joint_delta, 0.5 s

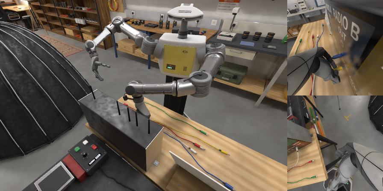R joints 88 138 -118 105 -42 63 -146, 303 -531 1021, 4 88 -47, 48 -43 -77, 104, tips 9 -10 133, 25 112 135, 7 113 135, -11 113 131. L joints 91 10 -79 72 -116 99 -16, 609 -128 909, 30 -29 -91, -23 -95 22, 0, tips 18 -40 122, 19 -61 124, 7 -48 68, -11 -47 60. Torso joints 683. Base. Camera 1075 111 1576, -71 -29 -64, -36 93 -3

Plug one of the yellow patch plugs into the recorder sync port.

R500499499499500500500500t500500500i500500500m500500500r500500500 L501497500487498495491500t503476488i505522486m500500500r500501500 B500500500
